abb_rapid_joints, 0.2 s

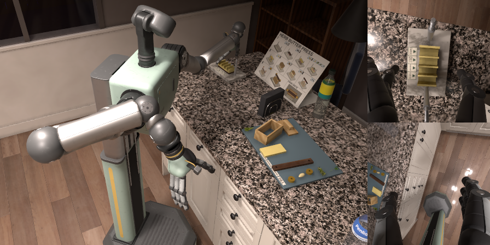R joints 40 114 -5 139 -75 26 -104, 380 -384 340, 43 8 -90, -38 -89 -26, 126, tips 0 -75 145, 23 74 147, 0 74 147, -23 74 147. L joints 3 52 53 67 24 -110 144, 203 871 115, -23 21 -95, 64 77 2, 121, tips 0 69 145, 23 -103 129, 0 -69 147, -23 -102 129. Torso joints 811. Base. Camera 571 -1083 1187, -25 73 -63, 94 33 1
T_ROB_R: MoveAbsJ [39.9,114.1,-5.1,138.8,-74.6,26.1,-104.1], vmax, fine, tool0;
T_ROB_R: g_MoveTo 126.1;
T_ROB_R: Set_thumb [0.0,-75.3,145.1];
T_ROB_R: Set_index [23.0,73.6,146.7];
T_ROB_R: Set_middle [0.0,73.6,146.7];
T_ROB_R: Set_ring [-23.0,73.6,146.7];
T_ROB_L: MoveAbsJ [3.1,51.6,53.1,67.0,23.9,-109.6,143.9], vmax, fine, tool0;
T_ROB_L: g_MoveTo 121.2;
T_ROB_L: Set_thumb [0.0,69.5,145.3];
T_ROB_L: Set_index [23.0,-102.8,129.0];
T_ROB_L: Set_middle [0.0,-69.4,146.8];
T_ROB_L: Set_ring [-23.0,-102.3,129.2];
Set_torso [811.3];
Set_base [0.0,0.0,0.0];

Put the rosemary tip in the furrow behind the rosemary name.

T_ROB_R: MoveAbsJ [40.0,114.1,-5.2,138.8,-74.7,26.1,-104.2], vmax, fine, tool0;
T_ROB_L: MoveAbsJ [1.8,50.2,58.0,74.2,25.2,-110.3,141.5], vmax, fine, tool0;
T_ROB_L: g_MoveTo 103.0;
T_ROB_L: Set_thumb [0.0,59.5,145.2];
T_ROB_L: Set_index [23.0,-102.7,129.3];
T_ROB_L: Set_middle [0.0,-59.4,146.8];
T_ROB_L: Set_ring [-23.0,-102.7,128.8];
Set_base [0.0,0.1,0.0];
